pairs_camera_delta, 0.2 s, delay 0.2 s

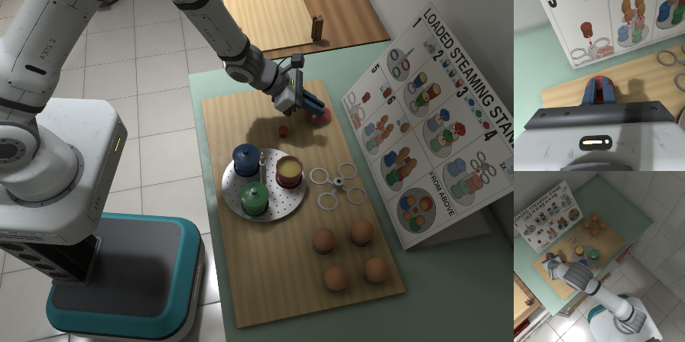R 152 -154 944, 80 37 47, -8 85 -52, 11. Camera 770, -4 -52 -85

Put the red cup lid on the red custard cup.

position x=-24 y=+20 z=-57 rotation rx=+0.3 ry=+4.2 rz=+6.8 grip=-5
